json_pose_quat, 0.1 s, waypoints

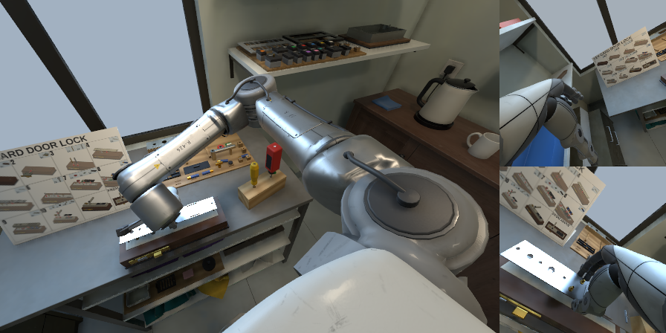R 519 -56 109, 3 0 -100, 96 -27 3, 44, tips 13 17 134, 26 77 136, 7 77 135, -11 46 61. L 405 514 466, 0 0 -100, -100 0 0, 104, tips 9 10 133, 25 -112 135, 7 -113 135, -11 -113 131. Base. Head -39 46. Camera 117 -48 661, 54 -44 -72, -63 -78 0
{"right": {"position": [0.519, -0.056, 0.109], "rotation": [0.010, 0.796, 0.605, 0.010], "gripper": 0.044, "thumb": [0.013, 0.017, 0.134], "index": [0.026, 0.077, 0.136], "middle": [0.007, 0.077, 0.135], "ring": [-0.011, 0.046, 0.061]}, "left": {"position": [0.405, 0.514, 0.466], "rotation": [0.001, 0.707, -0.707, 0.000], "gripper": 0.104, "thumb": [0.009, 0.010, 0.133], "index": [0.025, -0.112, 0.135], "middle": [0.007, -0.113, 0.135], "ring": [-0.011, -0.113, 0.131]}, "base": [0.000, 0.000, 0.000], "head": [-0.678, 0.800]}

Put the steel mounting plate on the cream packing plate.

{"right": {"position": [0.519, -0.057, 0.095], "rotation": [0.012, 0.795, 0.607, 0.005], "gripper": 0.029, "thumb": [0.012, 0.046, 0.127], "index": [0.024, 0.063, 0.132], "middle": [0.006, 0.064, 0.131], "ring": [-0.011, 0.045, 0.061]}, "left": {"position": [0.405, 0.514, 0.465]}, "base": [-0.001, -0.001, 0.000], "head": [-0.664, 0.798]}
